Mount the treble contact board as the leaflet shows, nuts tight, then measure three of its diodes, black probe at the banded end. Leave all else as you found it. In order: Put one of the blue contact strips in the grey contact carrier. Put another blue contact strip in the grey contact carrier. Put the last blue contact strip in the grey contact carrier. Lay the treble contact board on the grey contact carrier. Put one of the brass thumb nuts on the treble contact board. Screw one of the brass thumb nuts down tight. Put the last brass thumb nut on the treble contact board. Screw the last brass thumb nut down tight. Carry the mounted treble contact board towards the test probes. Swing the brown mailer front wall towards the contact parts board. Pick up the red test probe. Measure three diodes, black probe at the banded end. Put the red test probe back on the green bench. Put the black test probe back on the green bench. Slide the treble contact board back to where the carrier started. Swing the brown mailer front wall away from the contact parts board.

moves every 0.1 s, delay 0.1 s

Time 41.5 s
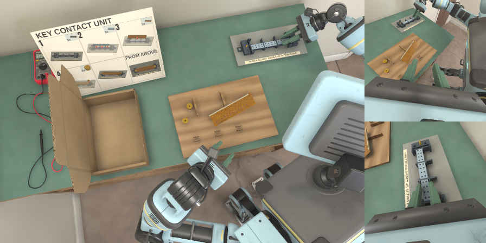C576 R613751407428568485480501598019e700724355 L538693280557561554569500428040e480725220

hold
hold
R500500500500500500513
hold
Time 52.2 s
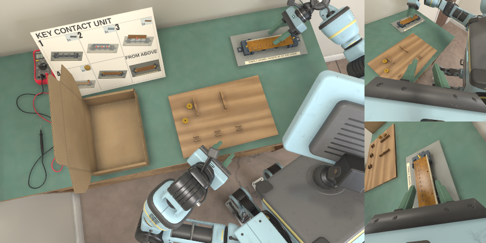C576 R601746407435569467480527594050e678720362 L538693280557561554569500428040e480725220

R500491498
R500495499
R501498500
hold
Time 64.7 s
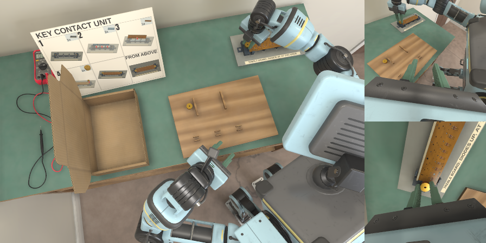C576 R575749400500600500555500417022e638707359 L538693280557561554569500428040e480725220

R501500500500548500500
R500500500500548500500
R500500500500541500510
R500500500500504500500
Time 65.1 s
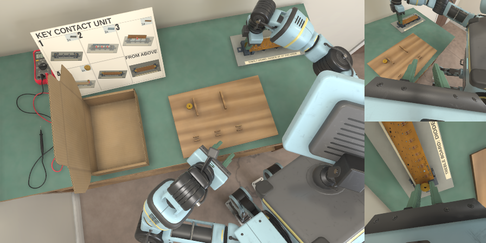C576 R575749400500600500495500400022e638707359 L538693280557561554569500428040e480725220

R501500500500464500500
R500499500500446500500
R500499500500443500500
R499500499500443500500
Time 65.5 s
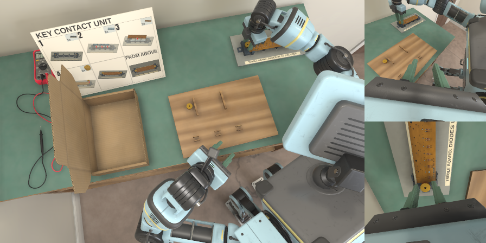C576 R575749400500600500545500411032e638707359 L538693280557561554569500428040e480725220

R500501500500443500500
R500500500500443500500
R500500500500443500500
R500500500500443500500
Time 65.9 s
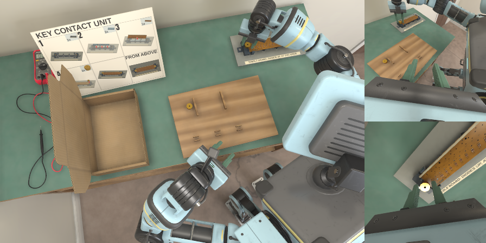C576 R575749400500600500597500478032e638706359 L538693280557561554569500428040e480725220

R500500500500443500500
R500500500500443500500
R500500500500443500500
R500499500500443500500
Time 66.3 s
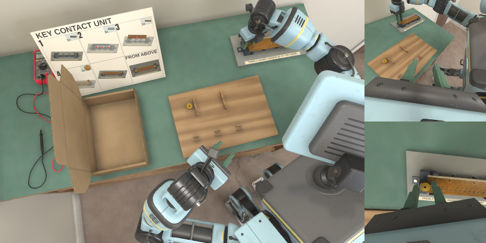C576 R575749400501600500573500568032e638706359 L538693280557561554569500428040e480725220

R500499500500443500500
R500500500500442500500
R500501500500443500500
R500500500499443500500
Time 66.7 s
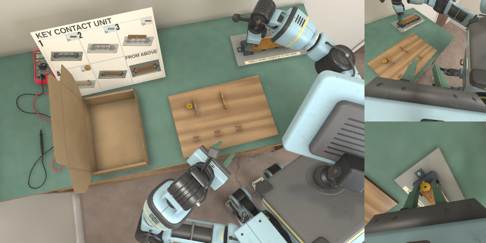C576 R575749400501600500505500600032e639705359 L538693280557561554569500428040e480725220

R500500500499443500500
R499500500500444500500
R500500500500443500500
R500500500500443500500
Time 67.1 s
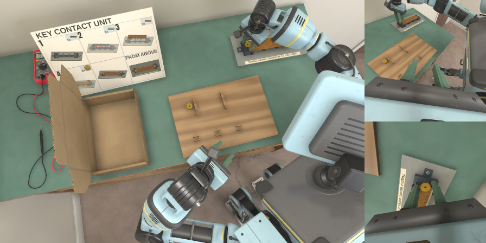C576 R575749400501600500427500569032e639705359 L538693280557561554569500428040e480725220

R500500500500443500500
R500500500500443500500
R500500500499447500500
R500500500499467500500
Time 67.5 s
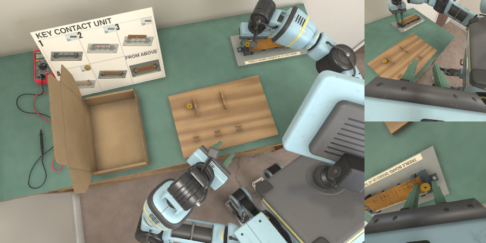C576 R575749400500600500401500489032e639704359 L538693280557561554569500428040e480725220

R500500500500489500500
hold
hold
R500500500500525500468
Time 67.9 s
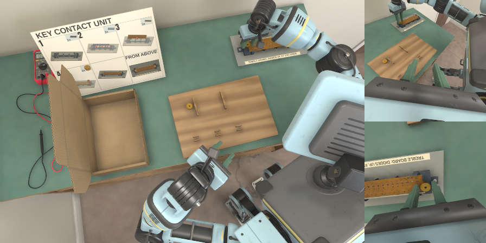C576 R575749400500600500405500470032e639704359 L538693280557561554569500428040e480725220

R500500500500549500500
R500500500500556500500
R500500500500557500500
R501500500500558500500
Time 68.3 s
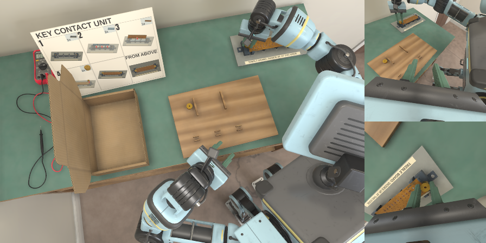C576 R575749400500600500407500537023e639704359 L538693280557561554569500428040e480725220

R501500500500558500500
R501500500500557500500
R501500500500557500500
R501500500500557499500
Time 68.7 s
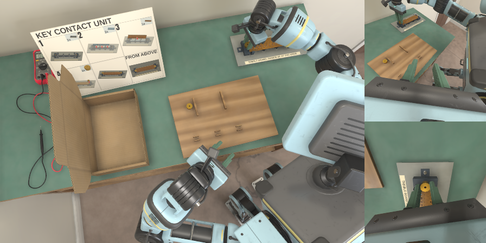C576 R575749400500600500469500595023e639705359 L538693280557561554569500428040e480725220

R501500500500557499500
R501500500500558500500
R501500500500557500500
R501500500500557500500
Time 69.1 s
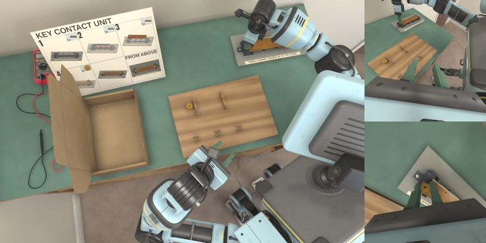C576 R575749400500600500561500579023e639705359 L538693280557561554569500428040e480725220

R501500499500558500500
R501500499500558500500
R501500500499557500500
R500500500499557500500
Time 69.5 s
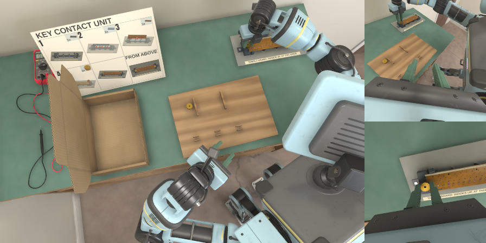C576 R575749400500600500600500504022e639706359 L538693280557561554569500428040e480725220

R501500500500558499500
R501500500500558499500
R501500500500557500500
R501500500500557500500
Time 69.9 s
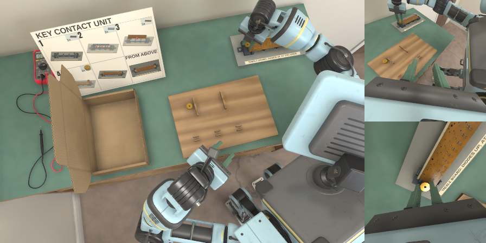C576 R575749400500600500575500433022e638707359 L538693280557561554569500428040e480725220

R501500500500558500500
R501500500500558500500
R501500500500549500510
R501500500500509500500
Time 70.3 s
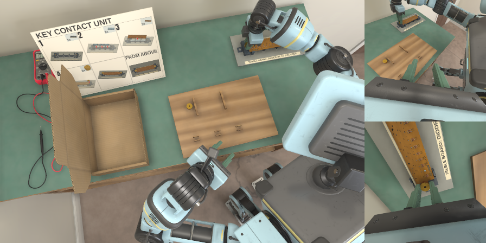C576 R574749400500600500498500400022e638707359 L538693280557561554569500428040e480725220

R501500500499466500500
R500500500500446500500
R499500500500443500500
R500500500500443500500
